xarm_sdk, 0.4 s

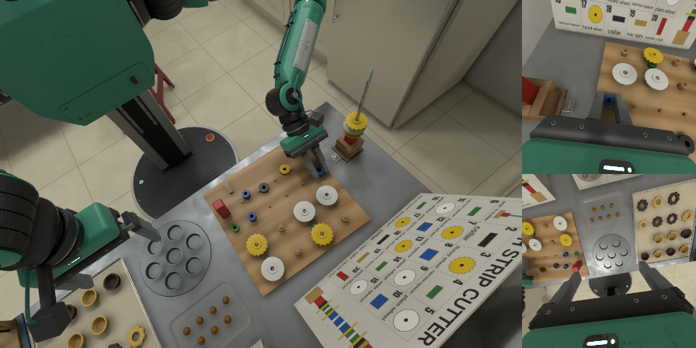R 603 -92 1047, 0 0 -100, 0 -100 0, 110. L 594 339 790, 74 -3 -67, -4 -100 1, 21. Camera 816 95 1457, -42 15 -90, 57 81 -13
right.set_servo_cartesian([603.1, -92.1, 1046.9, 179.9, 0.1, 0.0])
right.set_gripper_position(850)
left.set_servo_cartesian([593.9, 338.9, 790.1, 179.5, -48.0, -1.9])
left.set_gripper_position(161)

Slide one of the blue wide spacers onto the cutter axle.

right.set_servo_cartesian([603.0, -92.0, 1046.9, 179.9, 0.1, 0.0])
left.set_servo_cartesian([593.9, 343.0, 836.0, 179.5, -48.0, -1.9])
left.set_gripper_position(2)
